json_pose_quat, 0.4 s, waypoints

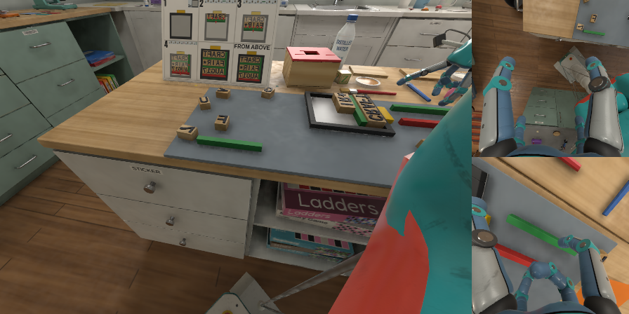R 103 -757 64, 3 -2 -100, -92 -38 -2, 68, tips 0 -98 105, 25 0 124, 0 -17 79, -35 0 123. L 487 64 540, -1 0 -100, 0 -100 0, 126, tips 0 73 123, 73 0 123, 0 -73 123, -73 0 123. Base. Head -42 45. Camera 137 -54 274, 53 -47 -71, -67 -74 0
{"right": {"position": [0.103, -0.757, 0.064], "rotation": [0.001, -0.831, 0.556, -0.016], "gripper": 0.068, "thumb": [0.000, -0.098, 0.105], "index": [0.025, 0.000, 0.124], "middle": [0.000, -0.017, 0.079], "ring": [-0.035, 0.000, 0.123]}, "left": {"position": [0.487, 0.064, 0.540], "rotation": [0.000, -1.000, -0.001, 0.003], "gripper": 0.126, "thumb": [0.000, 0.073, 0.123], "index": [0.073, 0.000, 0.123], "middle": [0.000, -0.073, 0.123], "ring": [-0.073, 0.000, 0.123]}, "base": [0.000, 0.000, 0.000], "head": [-0.732, 0.784]}

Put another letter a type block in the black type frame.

{"right": {"position": [0.037, -0.827, 0.064], "rotation": [0.004, -0.956, 0.294, -0.006], "index": [0.025, 0.000, 0.123]}, "left": {"position": [0.487, 0.063, 0.540]}}
